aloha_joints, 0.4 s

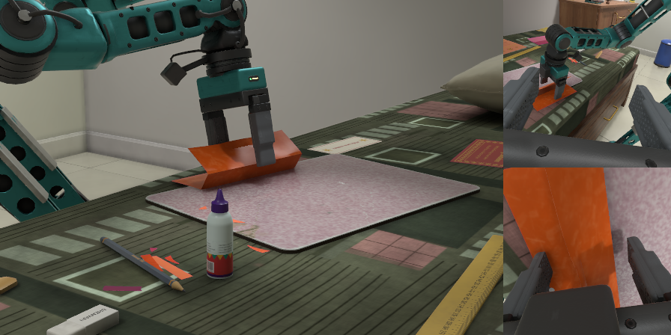R joints 25 29 -33 91 23 -97 -5, 470 -269 31, 14 -20 -97, 53 -81 24, 81. L joints 30 27 -16 85 119 -92 102, 437 108 279, -22 -97 -7, -97 23 -9, 94. Torso joints 40. Camera 297 -1350 299, 16 95 -25, 99 -17 1
[0.521, 0.474, -0.273, 1.482, 2.081, -1.608, 1.785, 1.00, 0.437, 0.498, -0.575, 1.593, 0.398, -1.684, -0.095, 0.86, 0.040]

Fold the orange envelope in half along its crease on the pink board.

[0.522, 0.472, -0.274, 1.478, 2.079, -1.609, 1.783, 1.00, 0.429, 0.486, -0.604, 1.574, 0.351, -1.661, -0.077, 0.86, 0.040]
